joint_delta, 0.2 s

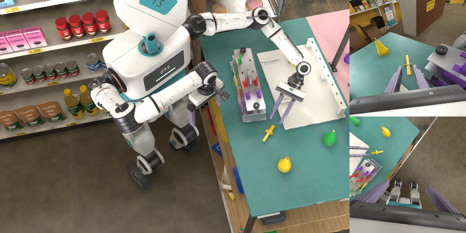R joints 122 10 -89 90 -58 96 -99, 373 14 367, 0 0 -100, 0 -100 0, 128. L joints 62 68 -89 66 148 -64 75, 487 359 62, 21 -75 -62, -96 -26 0, 38. Torso joints 375. Base. Camera 964 -540 1728, -42 29 -86, 64 76 -6

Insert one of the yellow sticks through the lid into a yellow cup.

L494499501502501507495500 B500500500
